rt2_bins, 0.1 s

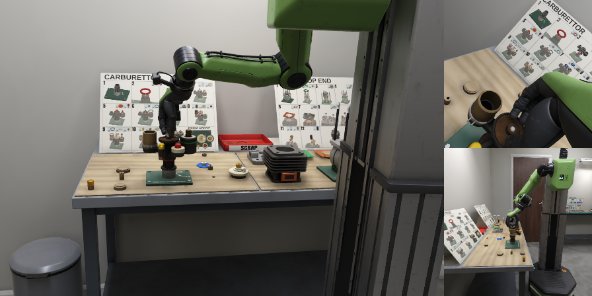R 344 -393 144, 0 1 -100, 41 -91 -1, 23, tips 15 28 124, 24 66 125, 6 66 125, -10 40 66. Base. Camera 220 719 414, -2 -96 -27, -100 1 4

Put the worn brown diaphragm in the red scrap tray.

0 128 128 126 129 128 128 192 128 128 128 128 128 128 128 128 128 128 128 128 128 128 128
